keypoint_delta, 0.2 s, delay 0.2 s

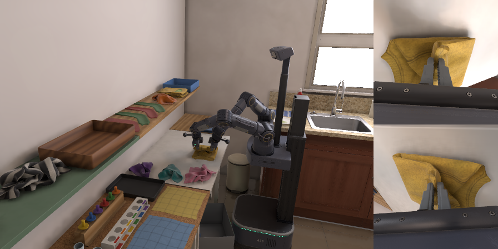R 206 862 1915, -13 85 51, -22 48 -85, 7. L 99 863 1942, 12 88 47, 22 -48 85, 7. Base. Camera 1670, 0 33 94, 100 -1 0

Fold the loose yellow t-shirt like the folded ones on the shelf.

R493529474502494507505492516 L493528473502495507504493516 B500500500
